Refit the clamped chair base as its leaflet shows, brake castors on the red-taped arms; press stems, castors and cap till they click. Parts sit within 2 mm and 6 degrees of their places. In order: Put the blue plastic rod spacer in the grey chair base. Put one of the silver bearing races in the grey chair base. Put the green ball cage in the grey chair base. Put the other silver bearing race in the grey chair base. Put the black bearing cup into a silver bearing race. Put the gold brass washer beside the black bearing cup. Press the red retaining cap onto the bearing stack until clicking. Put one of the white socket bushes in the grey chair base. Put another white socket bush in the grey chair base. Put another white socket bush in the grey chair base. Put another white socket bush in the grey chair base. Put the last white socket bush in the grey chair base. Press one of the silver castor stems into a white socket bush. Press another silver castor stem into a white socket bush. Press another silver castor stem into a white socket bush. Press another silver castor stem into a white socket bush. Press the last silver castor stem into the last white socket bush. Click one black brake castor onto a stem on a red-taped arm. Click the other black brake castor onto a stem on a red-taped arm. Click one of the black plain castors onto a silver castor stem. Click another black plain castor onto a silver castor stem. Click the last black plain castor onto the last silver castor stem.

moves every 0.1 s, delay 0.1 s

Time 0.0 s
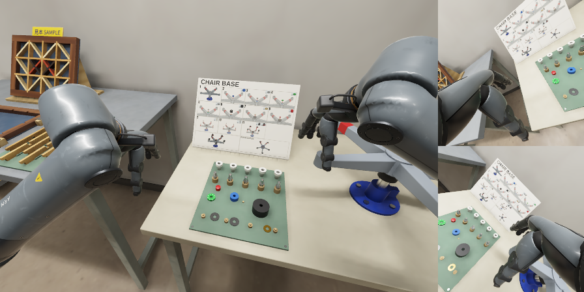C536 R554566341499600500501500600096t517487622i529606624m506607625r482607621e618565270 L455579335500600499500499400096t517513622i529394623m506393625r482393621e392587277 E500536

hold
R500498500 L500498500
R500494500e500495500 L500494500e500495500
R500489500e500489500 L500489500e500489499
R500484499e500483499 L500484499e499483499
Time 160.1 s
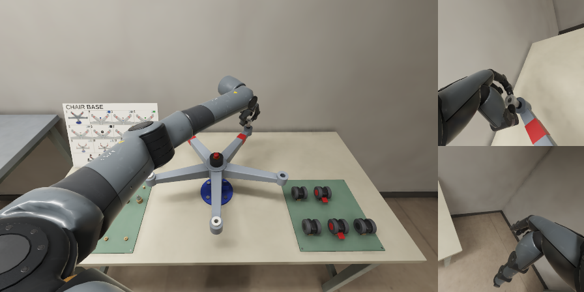C543 R676585276500600500585500553096t517487622i529606623m506607625r482607621e617576190 L530624420502600502434503425009t517472607i525437609m506455563r486457557e461572328 E523543

L500511499
L500511500
L500510500
L500507500
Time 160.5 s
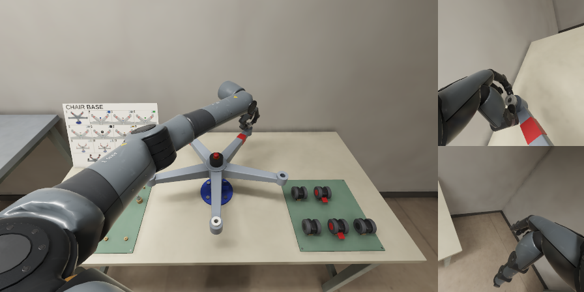C543 R676585276500600500585500553096t517487622i529606623m506607625r482607621e617576190 L530629420502600502434503425009t517472607i525437609m506455563r486457557e463573327 E523543

hold
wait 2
Lt501497499i500506497
Lt500499500i500502499
Lt500501500i500499500
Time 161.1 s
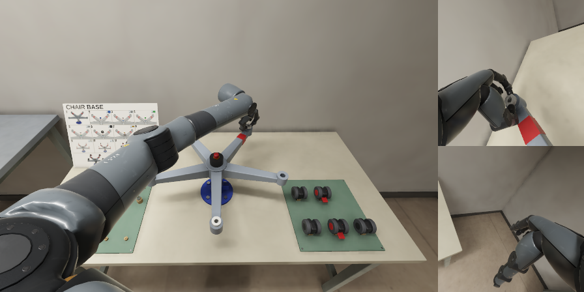C543 R676585276500600500585500553096t517487622i529606623m506607625r482607621e617576190 L530630420502600502434503425009t517472607i525437609m506455563r486457557e463574328 E523543

Lt500502500i500499500
Lt500503500i500499500
Lt500503501i500498500
Lt500506501i501493500m500500502r500501501
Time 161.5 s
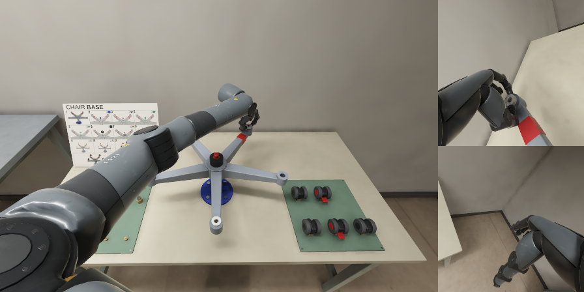C543 R676585276500600500585500553096t517487622i529606623m506607625r482607621e617576190 L530630420502600502434503425012t517474607i526436609m506455563r486457557e463574327 E523543

Lt500509502i501490500m500500506r500501505
Lt501509502i501493500
Lt500507501i500498500m500500506r500501505
Lt500500499m500500505r500501505
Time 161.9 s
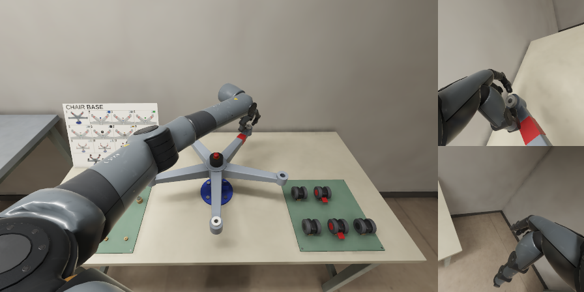C543 R676585276500600500585500553096t517487622i529606623m506607625r482607621e617576190 L530630420502600502434503425025t517482609i526427609m506456569r487458561e463574327 E523543

Lt500497499m500501505r500501505
L500498500t500496499
hold
L500498500m500500501
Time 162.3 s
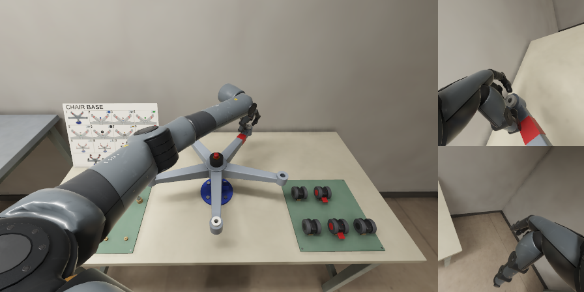C543 R676585276500600500585500553096t517487622i529606623m506607625r482607621e617576190 L530630420502600502434503425022t517480608i526428609m506456574r487460566e463574327 E523543

L499492500
L499484500
L496479497e484493504
L489478494500501500500
